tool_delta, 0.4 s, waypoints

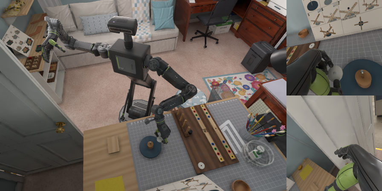R -572 584 769, 55 49 -68, -81 13 -57, 96, tips 15 -12 123, 21 106 124, 4 106 125, -13 107 122, -28 104 102. L 85 1007 379, -18 97 -17, -63 1 77, 21, tips 17 -22 107, 17 -71 108, 6 -44 66, -10 -42 59, -21 -41 54. Base. Camera 1970, -2 80 60, 100 3 0

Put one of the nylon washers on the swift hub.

R500501500 L525524490497500510485t500497499i501504499m500500500r500500499l501500500 B500500500
